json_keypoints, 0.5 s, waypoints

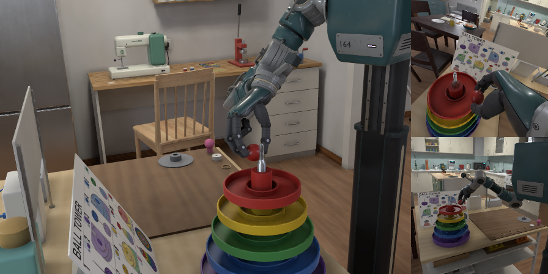R 523 20 271, 17 36 -92, 92 -40 1, 30, tips 15 23 124, 24 67 126, 7 68 126, -10 42 56, -22 42 51. Base. Camera 1191 636 616, -62 -71 -33, -74 67 -5
{"arm": {"points": [502.3, -23.3, 381.2, 499.5, 30.0, 270.8, 545.6, 9.8, 271.4], "thumb": [15.4, 22.6, 124.3], "index": [24.3, 67.5, 125.7], "middle": [6.5, 68.4, 125.5], "ring": [-10.0, 42.1, 56.2], "little": [-21.9, 42.0, 51.0]}, "base": [0.0, 0.0, 0.000]}

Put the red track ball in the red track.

{"arm": {"points": [514.0, -10.5, 344.5, 516.8, 40.0, 234.2, 549.6, 26.5, 234.6], "thumb": [15.9, 36.2, 121.3], "index": [23.0, 59.1, 123.7], "middle": [6.3, 61.2, 123.3], "ring": [-9.6, 41.0, 57.5], "little": [-21.4, 41.7, 51.2]}, "base": [0.1, 0.1, 0.000]}
